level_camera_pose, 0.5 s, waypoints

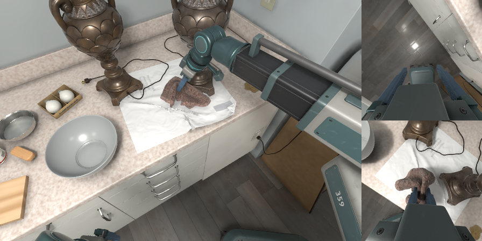R -18 527 515, -34 91 22, 53 0 84, 18. L -186 547 -14, 0 100 0, 10 0 99, 80. Camera 703, -3 83 56, 100 4 0
R496632379466591522553500584018 L454637247500600500510500599080

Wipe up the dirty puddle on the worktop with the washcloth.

R496632379466591522554500584010
